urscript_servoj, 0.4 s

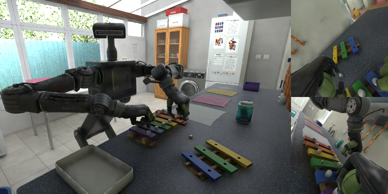R joints 64 78 -73 121 111 -23 -32, 445 -185 51, 29 40 -87, 51 70 49, 0, tips 21 44 80, 17 46 124, 6 44 75, -10 40 66, -22 39 60. L joints 92 2 -85 83 52 -81 72, 540 -110 78, 8 -3 -100, -98 18 -8, 15, tips 17 -26 107, 17 -67 108, 7 -44 74, -10 -40 66, -21 -39 60. Torso joints 366. Base. Camera 813 -671 352, -60 75 -28, 79 62 0
servoj([1.1215, 1.3622, -1.2659, 2.1075, 1.9345, -0.3936, -0.5629]) # right
rq_move(255) # right
set_thumb([0.021, 0.044, 0.080]) # right
set_index([0.017, 0.046, 0.124]) # right
set_middle([0.006, 0.044, 0.075]) # right
set_ring([-0.010, 0.040, 0.066]) # right
set_little([-0.022, 0.039, 0.060]) # right
servoj([1.6009, 0.0436, -1.4817, 1.4430, 0.9064, -1.4052, 1.2537]) # left
rq_move(216) # left
set_thumb([0.017, -0.026, 0.107]) # left
set_index([0.017, -0.067, 0.108]) # left
set_middle([0.007, -0.044, 0.074]) # left
set_ring([-0.010, -0.040, 0.066]) # left
set_little([-0.021, -0.039, 0.060]) # left
set_torso([0.366])
set_base([0.000, 0.000, 0.0000])

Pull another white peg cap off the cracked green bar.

servoj([1.1091, 1.3520, -1.2858, 2.0952, 1.9141, -0.3987, -0.5653]) # right
set_thumb([0.022, 0.044, 0.080]) # right
set_index([0.020, 0.037, 0.119]) # right
set_ring([-0.010, 0.040, 0.067]) # right
set_little([-0.022, 0.039, 0.059]) # right
servoj([1.6006, 0.0016, -1.5094, 1.5660, 0.8911, -1.4885, 1.3996]) # left
rq_move(215) # left
set_middle([0.007, -0.043, 0.074]) # left
set_torso([0.364])
